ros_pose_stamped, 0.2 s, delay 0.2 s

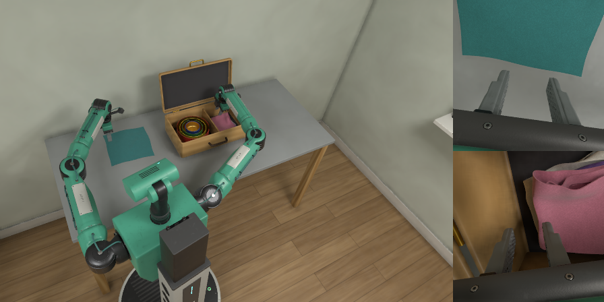R 610 -726 885, 28 -4 -96, -95 15 -28, 34. L 727 -70 918, 0 -1 -100, -98 21 0, 47. Base. Camera -577 311 2293, 48 -46 -75, -60 -79 11
right_pose: {position: {x: 0.6100, y: -0.7259, z: 0.8847}, orientation: {x: -0.645, y: 0.752, z: -0.104, w: 0.094}}
right_gripper: {position: 0.0342}
left_pose: {position: {x: 0.7272, y: -0.0700, z: 0.9175}, orientation: {x: 0.627, y: -0.779, z: 0.003, w: 0.002}}
left_gripper: {position: 0.0466}
base: {forward: 0.0000, left: 0.0000, turn_left: 0.000}

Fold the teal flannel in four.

right_pose: {position: {x: 0.5870, y: -0.7057, z: 0.9313}, orientation: {x: -0.649, y: 0.758, z: -0.044, w: 0.041}}
right_gripper: {position: 0.0402}
left_pose: {position: {x: 0.7272, y: -0.0698, z: 0.9176}, orientation: {x: 0.627, y: -0.779, z: 0.003, w: 0.002}}
